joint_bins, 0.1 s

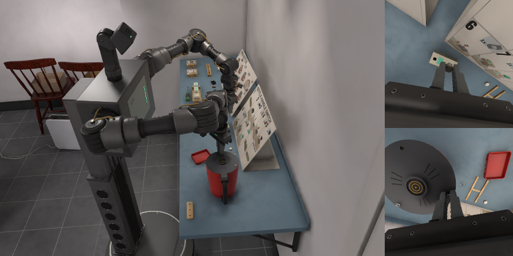R joints 96 -11 -108 85 -72 8 142, 461 65 195, 0 0 -100, -70 72 0, 8. L joints 95 63 -122 95 -62 0 -23, 459 503 123, 0 0 -100, 58 -82 0, 16. Torso joints 831. Base. Camera 623 -1080 1219, -19 77 -61, 98 19 -7

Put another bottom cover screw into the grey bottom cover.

128 128 129 128 127 128 133 44 128 128 128 128 128 128 128 20 128 128 128 128
